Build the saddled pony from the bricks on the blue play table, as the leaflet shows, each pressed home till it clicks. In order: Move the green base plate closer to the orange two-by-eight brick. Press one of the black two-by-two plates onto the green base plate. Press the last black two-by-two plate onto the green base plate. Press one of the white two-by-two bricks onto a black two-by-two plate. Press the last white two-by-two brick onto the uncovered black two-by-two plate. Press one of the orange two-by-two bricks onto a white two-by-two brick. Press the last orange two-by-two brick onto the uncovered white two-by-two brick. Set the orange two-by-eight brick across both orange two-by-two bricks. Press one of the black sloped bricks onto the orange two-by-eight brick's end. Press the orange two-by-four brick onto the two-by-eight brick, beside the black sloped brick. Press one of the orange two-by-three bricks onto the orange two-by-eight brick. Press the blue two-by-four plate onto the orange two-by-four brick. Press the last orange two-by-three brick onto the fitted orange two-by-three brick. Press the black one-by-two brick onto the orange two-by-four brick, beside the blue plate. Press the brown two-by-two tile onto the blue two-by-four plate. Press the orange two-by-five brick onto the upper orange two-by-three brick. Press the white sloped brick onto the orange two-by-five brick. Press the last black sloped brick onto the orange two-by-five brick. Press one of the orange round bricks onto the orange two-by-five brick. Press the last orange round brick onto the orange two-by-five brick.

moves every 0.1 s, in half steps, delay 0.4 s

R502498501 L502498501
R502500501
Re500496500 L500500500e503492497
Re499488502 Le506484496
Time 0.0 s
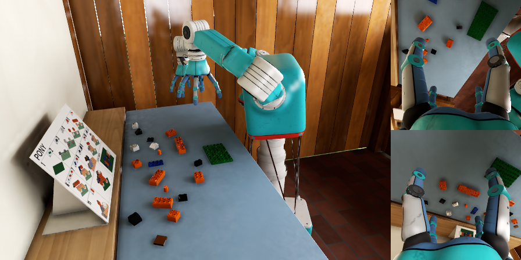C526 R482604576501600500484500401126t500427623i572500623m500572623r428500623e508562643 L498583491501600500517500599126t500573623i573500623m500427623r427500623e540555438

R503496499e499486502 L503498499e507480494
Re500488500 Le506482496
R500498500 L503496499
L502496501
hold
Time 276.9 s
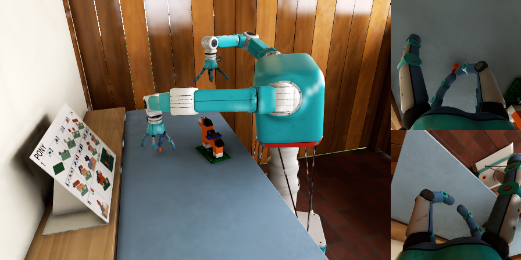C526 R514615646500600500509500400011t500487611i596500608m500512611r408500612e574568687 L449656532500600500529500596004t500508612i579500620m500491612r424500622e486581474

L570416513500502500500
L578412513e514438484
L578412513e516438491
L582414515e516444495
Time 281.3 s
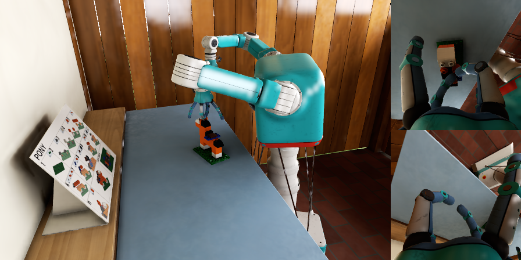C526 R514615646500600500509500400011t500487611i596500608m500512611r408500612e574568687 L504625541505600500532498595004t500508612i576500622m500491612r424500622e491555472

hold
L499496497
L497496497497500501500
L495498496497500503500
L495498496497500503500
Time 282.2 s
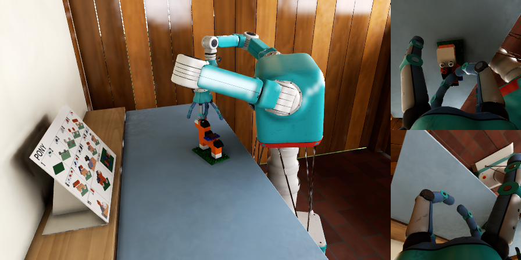C526 R514615646500600500509500400011t500487611i596500608m500512611r408500612e574568687 L503625541504600499532500595004t500508612i576500622m500491612r424500622e492555472

hold
hold
hold
L501498498
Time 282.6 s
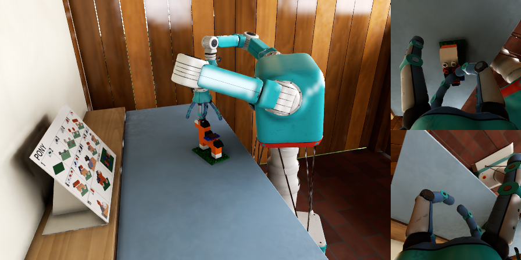C526 R514615646500600500509500400011t500487611i596500608m500512611r408500612e574568687 L502625540503600498532501595004t500508612i576500622m500491612r424500622e492555472

L499498497
L499500497
L499502497
L501502498
L501502498
L502504501
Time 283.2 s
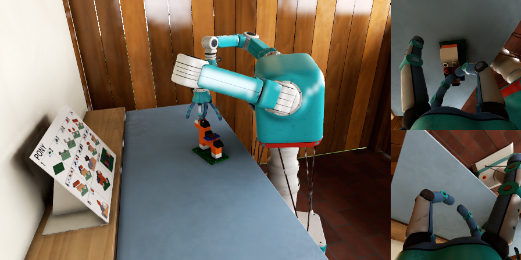C526 R514615646500600500509500400011t500487611i596500608m500512611r408500612e574568687 L501625540503600498532501595004t500508612i576500622m500491612r424500622e492555472

L502506501
L502508501
L501510498
L501508498
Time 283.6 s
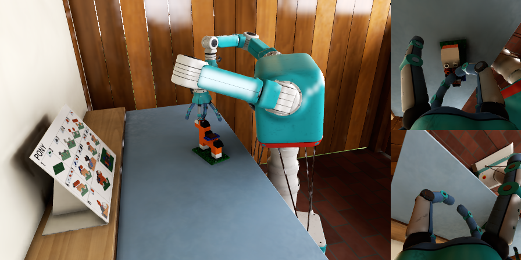C526 R514615646500600500509500400011t500487611i596500608m500512611r408500612e574568687 L501626540503600498532501595004t500508612i576500622m500491612r424500622e491555471

hold
L500508500
hold
hold
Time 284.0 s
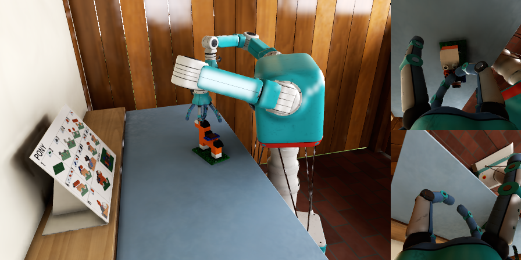C526 R514615646500600500509500400011t500487611i596500608m500512611r408500612e574568687 L501627540503600498532501595004t500508612i576500622m500491612r424500622e491556472

Lt500491494
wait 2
L501506498t500495497m500508495
L501502498t500500499m500501500
L500500500t500502500m500499500
L500498500t500503500m500497500
L501496498t500504500m500495500
L501494498t500508500i506500497m500491500r494500497
L502492501t500507500i512500493m500492500r488500494
L502490501i513500492m500496500r488500493
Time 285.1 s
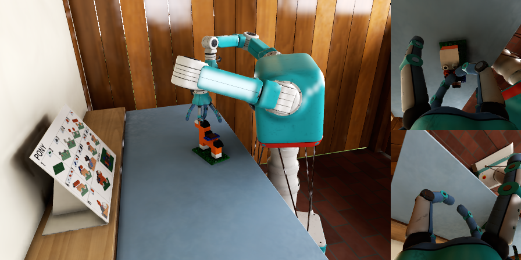C526 R514615646500600500509500400011t500487611i596500608m500512611r408500612e574568687 L501628540503600498532501595004t500508611i576500622m500490612r424500622e491556472

L502486501i513500492r489500493
L503482499i510500493
L503484499i507500495r494500496
L502486501
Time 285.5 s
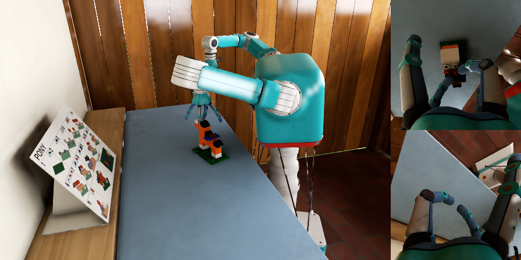C526 R514615646500600500509500400011t500487611i596500608m500512611r408500612e574568687 L501627540503600498532501595019t500516611i581500619m500483611r419500619e491556472

L500490500r496500496
Li501500499r496500496
hold
hold
